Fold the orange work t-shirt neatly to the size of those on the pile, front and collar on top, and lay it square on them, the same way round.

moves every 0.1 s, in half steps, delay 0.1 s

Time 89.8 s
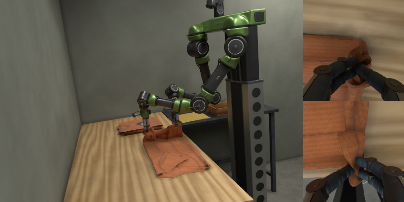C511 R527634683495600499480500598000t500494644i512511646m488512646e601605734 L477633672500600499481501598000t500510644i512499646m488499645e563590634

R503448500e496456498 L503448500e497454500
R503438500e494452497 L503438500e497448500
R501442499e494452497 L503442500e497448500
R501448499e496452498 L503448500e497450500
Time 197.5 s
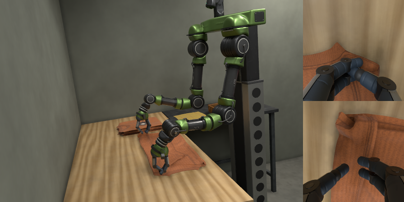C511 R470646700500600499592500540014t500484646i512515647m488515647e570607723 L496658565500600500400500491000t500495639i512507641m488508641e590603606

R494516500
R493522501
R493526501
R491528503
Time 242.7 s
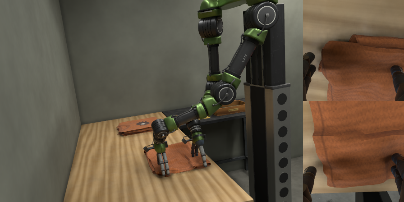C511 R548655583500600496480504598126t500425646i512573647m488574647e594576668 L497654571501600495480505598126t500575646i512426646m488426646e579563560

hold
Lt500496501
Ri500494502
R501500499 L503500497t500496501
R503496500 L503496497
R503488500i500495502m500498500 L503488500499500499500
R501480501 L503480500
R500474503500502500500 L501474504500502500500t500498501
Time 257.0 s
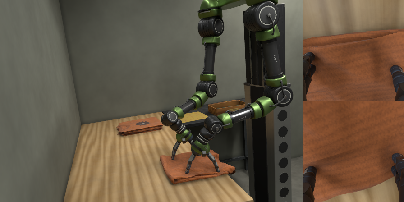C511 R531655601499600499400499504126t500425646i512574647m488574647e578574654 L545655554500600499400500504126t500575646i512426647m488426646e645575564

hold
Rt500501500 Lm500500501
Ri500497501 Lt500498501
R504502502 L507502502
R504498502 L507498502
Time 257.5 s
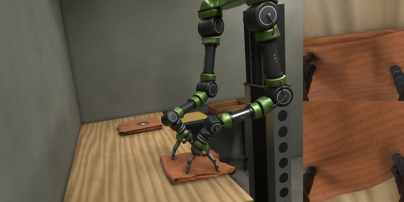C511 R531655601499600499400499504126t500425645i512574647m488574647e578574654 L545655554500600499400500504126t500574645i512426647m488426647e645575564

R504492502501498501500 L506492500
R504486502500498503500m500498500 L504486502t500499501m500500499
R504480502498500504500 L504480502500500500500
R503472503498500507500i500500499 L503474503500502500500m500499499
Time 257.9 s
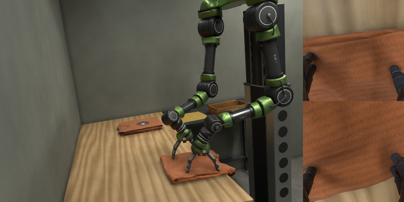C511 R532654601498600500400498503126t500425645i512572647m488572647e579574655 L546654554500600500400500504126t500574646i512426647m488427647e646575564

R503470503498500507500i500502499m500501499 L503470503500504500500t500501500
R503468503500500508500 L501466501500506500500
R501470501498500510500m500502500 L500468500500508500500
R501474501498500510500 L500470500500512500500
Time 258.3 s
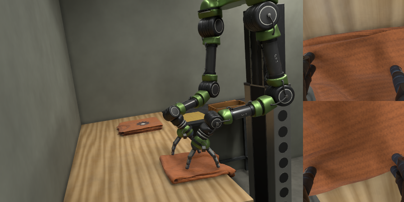C511 R532648601493600499400494504126t500425645i512574646m488573646e582575657 L546648554500600500400500507126t500575646i512426647m488426646e647574564

R498476504497498508500 L497474500500516503500
R496476504498496507500 L496474501500520503500
R493478507500496508500 L494474503498526504500
R490480507500494508500 L491474503498530504500
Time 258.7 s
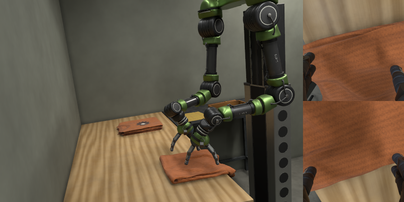C511 R531644602488599497401488502126t500425645i512574646m488574647e585576659 L545644554499600500402499517126t500575646i512426647m488426646e647574565

R488480508498494510500 L491476503498534504500
R488480508498494510500 L489478502497536506500
R487482509498494510500 L489480502497538506500
R487484509501492510500 L489480502497540506500
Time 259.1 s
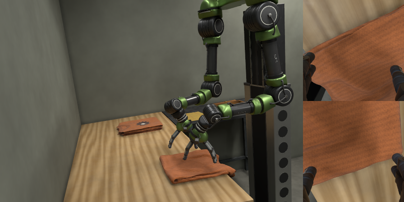C511 R528640603483598496402482499126t500425645i512574646m488574647e586576660 L543640554496600498408497538126t500575646i512426647m488426646e646574566

R487484509501492510500 L489482502497540506500
R487486509501492510500 L489482502497540506500
R487486509500494508500 L489486502497538506500
R487486509500494508500 L489486502496536504500
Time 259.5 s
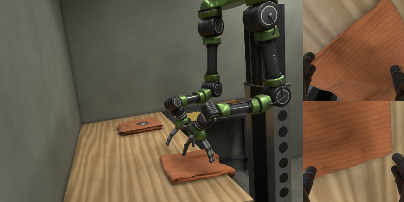C511 R526638604477597495403477494126t500425645i512574646m488574647e587576661 L541636554492600498420495560126t500575646i512426647m488426646e644575566

R488488508500494508500 L490488504496534504500
R488488508500494508500 L490488504496534504500
R488488508500494508500 L490490504496534504500
R488488508500494508500 L491490503494534505500
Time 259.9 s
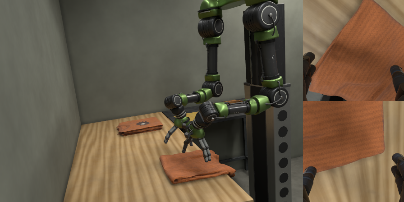C511 R523636606472596494405472491126t500425645i512574646m488574647e588576662 L539634555488599497435495576126t500575646i512426647m488426646e640575565

R488488508501494510500 L490490504494534505500
R488490508501494510500 L490490504494534505500
R488490508500494508500 L488492505494534503500
R487490507500494508500 L488492505494534503500
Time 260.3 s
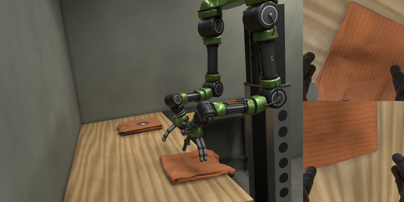C511 R520634607467594493407467487126t500425645i512574646m488574647e589576663 L536633555485599496453496588126t500575646i512426647m488426646e637576564

R487490507500494508500 L487492504493534504500
R488492508503494509500 L487492504493536504500
R488492508501494507500 L488492505493536504500
R488492508501494507500 L488492505493536504500
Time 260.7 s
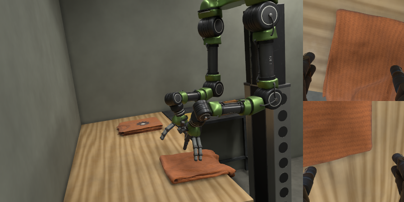C511 R518632608463593492409462483126t500425645i512574646m488574647e590576664 L534632556481598496473499596126t500575646i512426647m488426646e633576563

R487492507500494508500 L488494505491536505500
R487492507501494510500 L488494505490534504500
R488494508503494509500 L488496505490532504500
R490496507501496507500 L488496505491530503500
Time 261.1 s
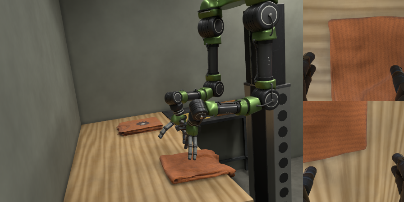C511 R515631609459591491412458480126t500425645i512574646m488574647e590576664 L531630557478597495495504600126t500575646i512426647m488426646e629576562

R490496507501496504500 L491498505494526503500
R493498504501498504500 L493498504496520501500
R496498504500498503500 L497500503496514501500
R500498503500498503500 L499500501497510500500
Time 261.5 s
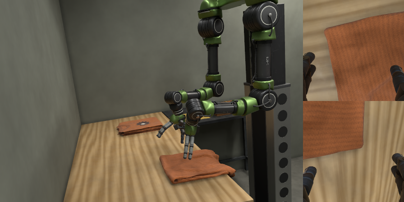C511 R513630610456589491413455477126t500425645i512574646m488574647e590576664 L529630557476597495510508599126t500575646i512426647m488426646e626576561

R500498503
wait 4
L500498500
hold
hold
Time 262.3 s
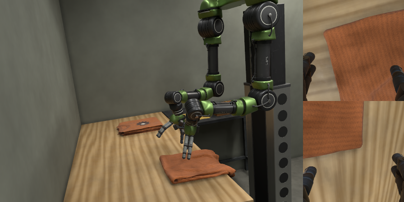C511 R513630610455589490414454477126t500425645i512574646m488574647e591576665 L529630557475597495513509599126t500575646i512426647m488426646e625576561

hold
B498500498
B491504494
B481510488
B472516481
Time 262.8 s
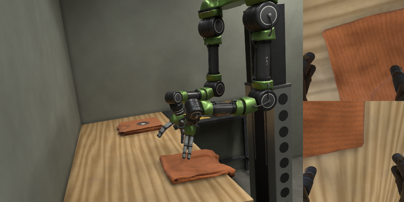C511 R514631612456589491414455478126t500425645i512574646m488574647e592576665 L530631559476597495515509599126t500575646i512426647m488426646e626576561

L511496498500500503500 B463521474
B456525469
B450528466
B446531463
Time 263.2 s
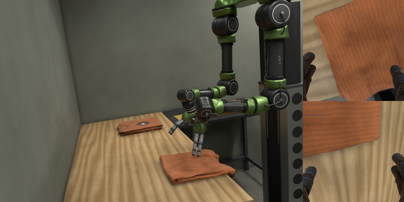C511 R534630617455589495412454485126t500425645i512574646m488574647e613576664 L545630562474597497522509597126t500575646i512426647m488426646e639576558

B443533461
B443533459
B443533460
B445532461
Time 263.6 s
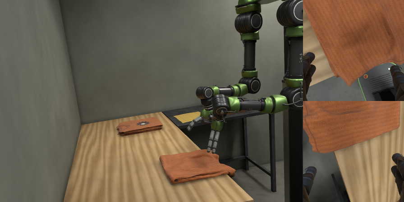C511 R562630621454589500411454495126t500425645i512574646m488574647e645576659 L566630566474597500534509594126t500575646i512426647m488426646e658576551

B449530464
B454526468
B461522473
B469517478
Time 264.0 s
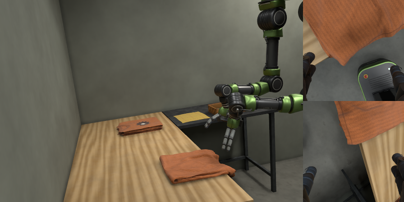C511 R587630622454589505411454505126t500425645i512574646m488574647e674576650 L585630567474597503543509590126t500575646i512426647m488426646e676576542

B477512484
B487507491
hold
hold
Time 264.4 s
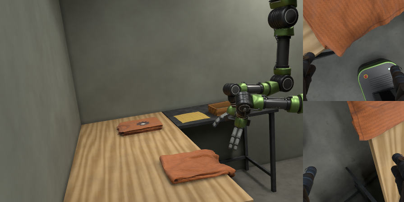C511 R596630622455589507412454508126t500425645i512574646m488574647e687576646 L593630566474597504547509588126t500575646i512426647m488426646e683576537

hold
hold
hold
hold
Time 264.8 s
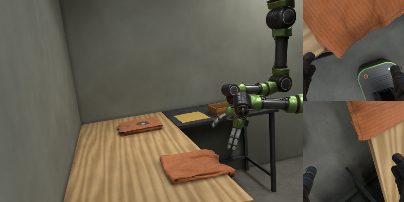C511 R595631622455589507411455508126t500425645i512574646m488574647e687576646 L591631567475597503547509588126t500575646i512426647m488426646e683576537

R504498499t500507500i500492500m500493500 L506498497500502503500t500494500i500507500m500507500
R500502497500500503500t500513500i500487500m500488500 L504502499500504503500t500488500i500512500m500512500
R499506496501498507500t500512500i500488500m500489500 L506504497500508508500i500511500m500512500
R500510494501498510500t500511500i500489500m500490499 L511506498500510511500t500490499i500511499m500511499
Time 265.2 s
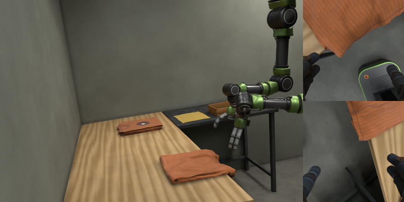C511 R595630622454589507412454508112t500435646i512564647m488564647e687576646 L592631567473596504548510587113t500566646i512435647m488436647e684576537

R503512492501496516500t500505500i500495500m500490500 L519508494499514517500t500490500i500510500m500510500
R505514487501496518500t500505500i500495500m500496500 L524510491498518521500t500496500i500503500m500503500
R505516485501496521500t500502500i500499500m500501500 L527516488496524525500t500483501i500513501m500513501
R505520485502496523500t500509501i500493501m500495501 L527518488495526530500t500499500i500502500m500502500
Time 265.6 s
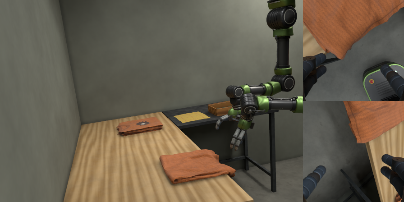C511 R595633620446584506416446506096t500443646i512556647m488556647e691576647 L595632565464593506555516582094t500556646i512445647m488445647e690576536

R502522485502496526500t500503500i500497500m500497500 L524520488493526531500t500487500i500511500m500512500
R502524485502496526500t500507500i500494500m500495500 L524520488493526531500t500505498i500497499m500496499
R501524483503496524500t500516499i500487500m500488500 L523522487493526531500t500505499
R502524482502496523500t500497500i500502500m500501500 L523522487490526531500t500507499
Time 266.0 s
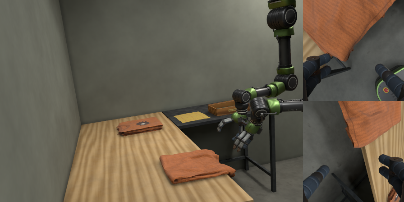C511 R595637617434575506425434503083t500450646i512550647m488551647e696576649 L599636563448585510563530571081t500549646i512451647m488451647e700575535

R501524483502498523500 L522524485489526532500
R501526483502498523500m500506499 L519524485489524532500m500499500
R502526485504498521500 L515526484488524531500
R501526483504498521500 L512526483488522531500
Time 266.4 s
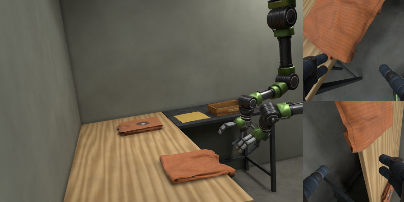C511 R594641614424565506435424501089t500446646i512553647m488552647e699576651 L602640561434574515566547559089t500554645i512448646m488447646e710573534

R499526484504498521500 L511528482488522531500
R499528484504498521500 L508528482486520532500
R499528484504500521500 L508528482485520531500
R499530482502500520500 L506528483483520532500
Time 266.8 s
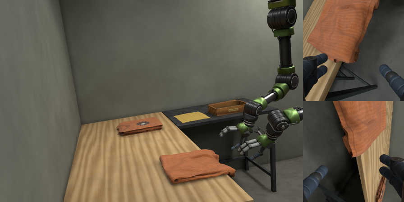C511 R594646611416554507446416498090t500446646i512553647m488553646e700576653 L603645558423561519562564545089t500554645i512448646m488447646e715571535

R498530483502500520500 L506532483483520532500
R498530483502498520500 L506532483483518532500
R498530483502498520500 L505532482482518531500
R498530483502500517500 L505534482482516531500
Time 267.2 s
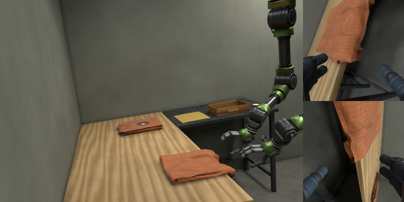C511 R593651608410543508457410497090t500446646i512553647m488553646e698576652 L603650555415548523553579531090t500554645i512448646m488447646e718571536

R498532483502500517500 L505536482482516531500
R495532483502500517500 L503536483482514531500
R496530487504502516500 L502534482482514528500
R495526486502502514500 L502530485484512526500
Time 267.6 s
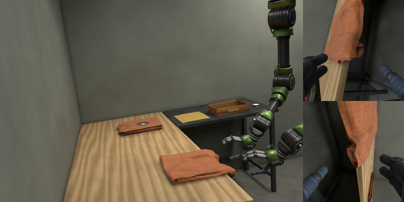C511 R592657605406532509467406495090t500446646i512553647m488553646e694576649 L604656552410534527539591517090t500554645i512448646m488447646e717571539

R498522489502502511500 L502526487487510521500
R499518490501500510500 L502522490488506517500
R500512494 L500514492491504511500
R500508497 L502510496496502507500
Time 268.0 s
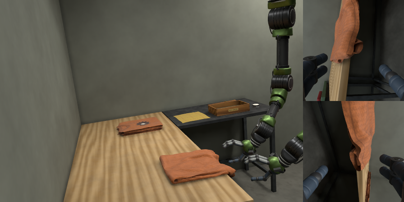C511 R591661603404525510474404494090t500446646i512553647m488553646e689576645 L604661549408524530528596507090t500554645i512448646m488447646e713572541

hold
L501502499499500501500
hold
hold
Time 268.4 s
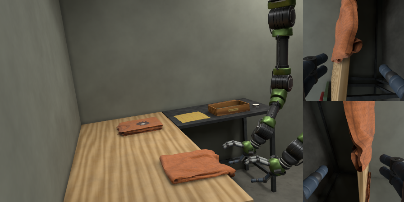C511 R591662603404525510474403495090t500446646i512553647m488553646e688576644 L604662549407523530525597505090t500554645i512448646m488447646e712572541

hold
L501498501
R501500499
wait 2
R500498500
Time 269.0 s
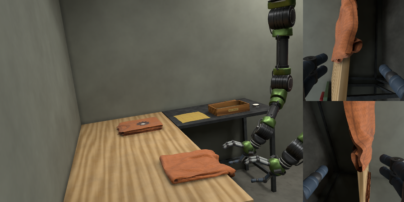C511 R591662603404525510474403495090t500446646i512553647m488553646e688576643 L604662549407523530525597505090t500554645i512448646m488447646e712572541

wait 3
R497500500t500491500i500509500m500509500 L499500501t500508500i500492500m500492500
R494498500t500490500i500510500m500510500 L494500503t500510500i500489500m500490500
R489498500 L487500504m500492500
R482496501 L480500505i500496500
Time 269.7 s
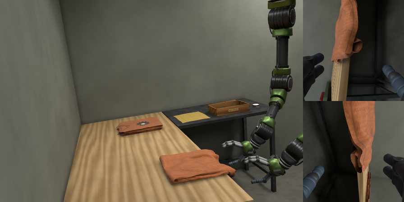C511 R590662602404525510474403494106t500438646i512561647m488561647e687576643 L603662549407523530525597505105t500562645i512439647m488439647e712572541

R473496500 L471500507
R467496500 L466502510
R462496500 L459502511
R459496500 L456502511
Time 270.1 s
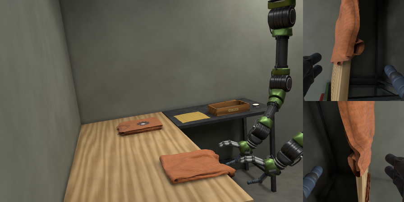C511 R585661602404525510474403494109t500436646i512563647m488563647e685576641 L598662550407523530525597505109t500564645i512437647m488437647e708574539

R459496500 L456500511
R460496501 L456502511
R459496500 L454500510
R458496501 L454500510
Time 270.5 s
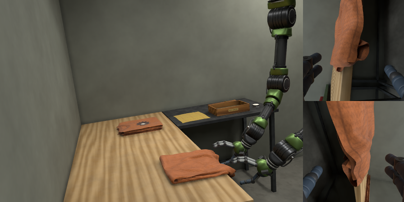C511 R578661602404525510474403494109t500436646i512563647m488563647e680575638 L589663552407523530525597505109t500564645i512437647m488437647e701575537

R459498500 L454500510
R459496500 L456502508
R460498501 L454500507
R460496501 L454498507
